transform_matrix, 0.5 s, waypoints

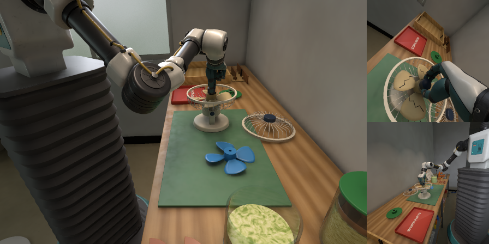R 440 -360 177, 0 0 -100, 87 49 0, 24, tips 14 27 124, 24 67 126, 6 66 126, -10 41 57, -22 41 51. Base. Camera -259 -802 490, 66 57 -49, 63 -77 -5
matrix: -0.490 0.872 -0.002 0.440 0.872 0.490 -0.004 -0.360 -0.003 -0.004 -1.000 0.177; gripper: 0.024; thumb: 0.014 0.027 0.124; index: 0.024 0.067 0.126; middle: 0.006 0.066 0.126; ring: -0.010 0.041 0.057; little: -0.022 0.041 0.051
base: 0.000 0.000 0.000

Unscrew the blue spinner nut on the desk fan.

matrix: -0.967 0.256 -0.001 0.440 0.256 0.967 0.000 -0.359 0.001 0.000 -1.000 0.177; gripper: 0.009; thumb: 0.018 0.041 0.120; index: 0.023 0.058 0.123; middle: 0.005 0.058 0.123; ring: -0.011 0.043 0.056; little: -0.022 0.042 0.051
